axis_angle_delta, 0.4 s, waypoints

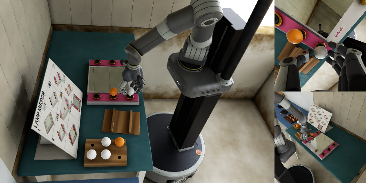R 389 -16 937, 0 0 -100, -95 -30 0, 49, tips 0 -37 176, 30 33 178, 0 36 179, -30 33 178. Base. Camera 745 837 1923, -29 -62 -73, -94 31 11

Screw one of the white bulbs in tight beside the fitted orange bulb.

position: -0.1 0.2 0.1; rotation: 0.00 0.00 1.00 52.3; gripper: 4.8; thumb: 0.0 -0.1 0.0; index: 0.0 0.0 0.0; middle: 0.0 -0.1 0.0; ring: 0.0 0.2 0.0
base: 0.0 0.0 0.0
